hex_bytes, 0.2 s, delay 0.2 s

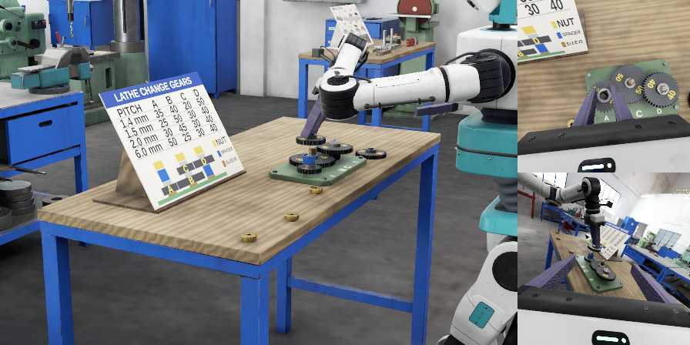R 422 405 2276, -90 7 -43, -44 -22 87, 128. L 138 454 2097, -39 89 21, 48 0 88, 31. Base. Camera 1441, 0 26 97, 100 0 0

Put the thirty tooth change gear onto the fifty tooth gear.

80080080080080080000088297687A7B47FC88EFFF800800800
